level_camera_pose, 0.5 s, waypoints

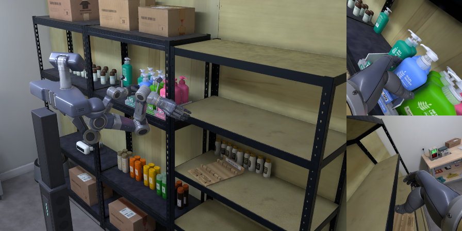R 60 654 1727, 80 48 35, 40 0 -92, 77, tips 15 0 124, 21 93 125, 4 92 126, -13 93 122, -27 93 108. L -198 698 2224, 95 22 23, 24 0 -97, 96, tips 13 5 124, 22 -111 122, 4 -113 124, -13 -112 120, -28 -104 102. Base. Camera 1139, 0 37 93, 100 0 0
R515663682580548535540500408077t500500500i500500500m500500500r500500500l500500500 L451674806595522523524500403096t500500500i500500500m500500500r500500500l500500500 B500500500

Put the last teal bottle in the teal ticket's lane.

Ri500501500m500501500r500501500l500501500 L439674810t499501500i500499500l499497498
